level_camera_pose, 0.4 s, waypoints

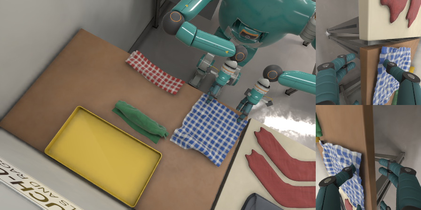R 308 877 337, -32 77 -56, 40 64 66, 49, tips 0 -34 145, 12 32 147, -12 32 147. L 447 882 252, -32 76 -57, -39 -65 -65, 62, tips 0 41 146, 12 -39 147, -12 -39 147. Base. Camera 1669, 6 95 32, 100 -7 0
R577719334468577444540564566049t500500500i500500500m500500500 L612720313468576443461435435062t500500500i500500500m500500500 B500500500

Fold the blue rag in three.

R578719335468577444540564566038t500507499i500494499m500494499 L612720314468576444461435435046t500492500i500508500m500508500
